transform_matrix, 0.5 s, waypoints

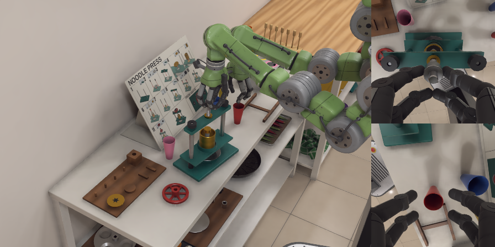R 482 -306 150, 0 0 -100, 82 -58 0, 45, tips 18 -31 146, 18 31 147, -18 31 147, -18 -31 147. L 539 -74 262, 1 0 -100, -55 -84 -1, 22, tips 18 19 146, 18 -19 146, -18 -7 143, -18 7 142. Base. Camera 369 1242 1216, 15 -77 -62, -98 -20 1
right matrix: 0.579 0.815 0.000 0.482 0.815 -0.579 0.001 -0.306 0.001 -0.001 -1.000 0.150; gripper: 0.045; thumb: 0.018 -0.031 0.146; index: 0.018 0.031 0.147; middle: -0.018 0.031 0.147; ring: -0.018 -0.031 0.147
left matrix: 0.838 -0.545 0.009 0.539 -0.545 -0.838 0.001 -0.074 0.007 -0.006 -1.000 0.262; gripper: 0.022; thumb: 0.018 0.019 0.146; index: 0.018 -0.019 0.146; middle: -0.018 -0.007 0.143; ring: -0.018 0.007 0.142
base: 0.000 0.000 0.000

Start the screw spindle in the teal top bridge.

right matrix: 0.578 0.816 0.005 0.482 0.816 -0.578 0.004 -0.307 0.006 0.002 -1.000 0.150
left matrix: 0.630 -0.777 0.008 0.542 -0.777 -0.630 0.000 -0.070 0.005 -0.007 -1.000 0.260; gripper: 0.008; thumb: 0.018 0.018 0.145; index: 0.018 -0.018 0.146
